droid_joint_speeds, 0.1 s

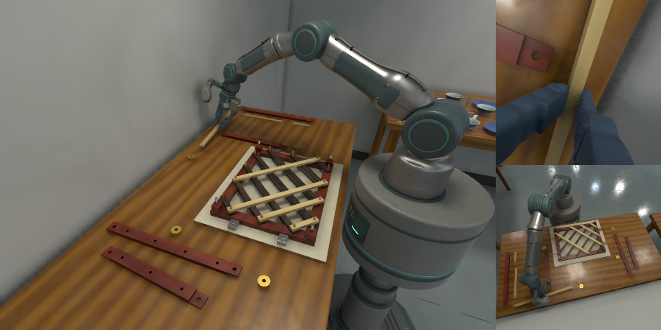R joints 45 62 60 14 41 53, 623 -538 37, 33 -11 -94, 90 -27 35, 13. Torso joints 202. Base. Camera 522 604 576, -3 -83 -56, -100 2 2

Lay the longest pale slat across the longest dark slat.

[-0.02, -0.66, 0.93, 0.45, -0.03, -1.35, 0.90, 0.000, 0.000, 0.000, 0.00]
